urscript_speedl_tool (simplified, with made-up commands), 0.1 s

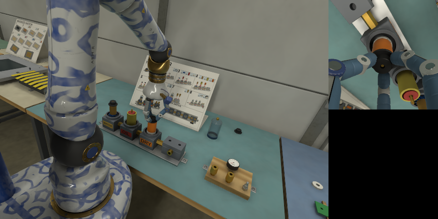R 3 369 599, 0 100 0, -100 0 2, 22, tips 0 -18 147, 17 10 147, -16 11 147. Base. Camera 510, 6 48 87, 99 -13 0

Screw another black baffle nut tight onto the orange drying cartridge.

speedl(in_tool([0.003, -0.006, 0.001, -0.01, 0.00, 2.06]), a=5)
rq_move(241)
set_thumb([0.000, 0.000, 0.000])
set_index([0.000, 0.000, 0.000])
set_middle([0.000, 0.000, 0.000])
set_base([0.000, 0.000, 0.00])
